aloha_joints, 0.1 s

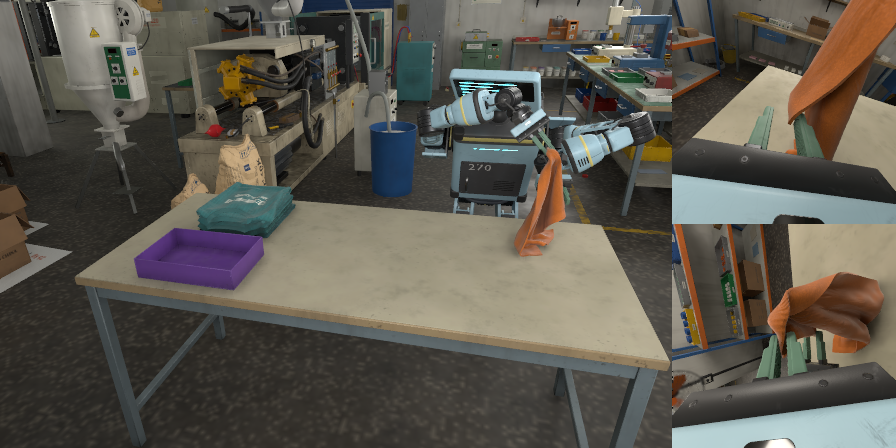R joints 146 5 -78 67 105 -65 68, 585 137 338, 30 65 -70, 11 -75 -65, 10. L joints 154 40 -126 138 21 -91 119, 557 203 161, 96 15 -25, 16 -99 1, 29. Torso joints 298. Base. Camera 2165 -114 788, -87 -25 -43, -26 96 -3
[2.680, 0.692, -2.204, 2.401, 0.363, -1.588, 2.075, 0.27, 2.556, 0.083, -1.361, 1.168, 1.824, -1.137, 1.181, 0.09, 0.298, 0.000, 0.000, 0.000]

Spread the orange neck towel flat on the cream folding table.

[2.678, 0.689, -2.203, 2.395, 0.364, -1.587, 2.075, 0.27, 2.555, 0.084, -1.361, 1.170, 1.824, -1.135, 1.181, 0.06, 0.298, 0.000, 0.000, 0.000]
